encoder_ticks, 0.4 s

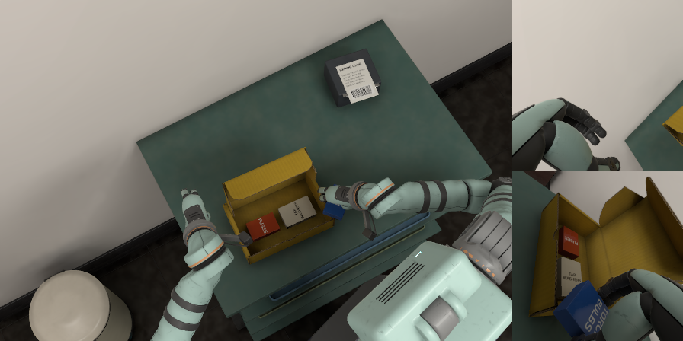R joints 7 43 -30 136 44 -95 52, 356 -198 885, 7 -16 -98, 91 41 0, 43, tips 14 10 105, 18 66 105, 3 66 105. L joints 54 41 -35 120 63 -97 77, 513 77 1097, 27 -15 -95, -90 31 -31, 27, tips 13 -20 104, 17 -59 105, 4 -59 105. Torso joints 303. Base. Camera 55 253 2469, 29 -22 -93, -70 -72 -5
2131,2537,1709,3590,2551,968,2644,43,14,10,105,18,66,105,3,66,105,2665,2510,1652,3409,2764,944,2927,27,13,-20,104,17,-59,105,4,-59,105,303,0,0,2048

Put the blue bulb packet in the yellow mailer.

2251,2309,1650,3439,2461,774,2809,28,15,28,102,18,56,104,3,59,104,2665,2509,1651,3409,2764,944,2927,26,13,-20,104,18,-60,105,4,-58,105,303,0,0,2048
